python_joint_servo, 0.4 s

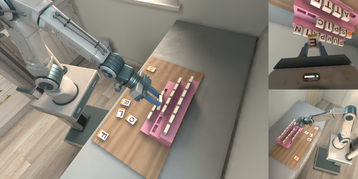R joints -20 11 -20 121 11 1 -24, 621 -3 218, 74 -5 -67, -14 97 -22, 35. Torso joints 512. Base. Camera 670 -281 718, -26 50 -83, 95 30 -11
arm.servo_j([-0.341, 0.198, -0.355, 2.104, 0.200, 0.011, -0.414])
arm.gripper.move(0.035)
torso.move(0.512)
base.move(0.000, 0.000, 0.000)

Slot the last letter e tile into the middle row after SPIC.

arm.servo_j([-0.216, 0.352, -0.226, 2.198, 0.396, -0.349, -0.208])
arm.gripper.move(0.026)
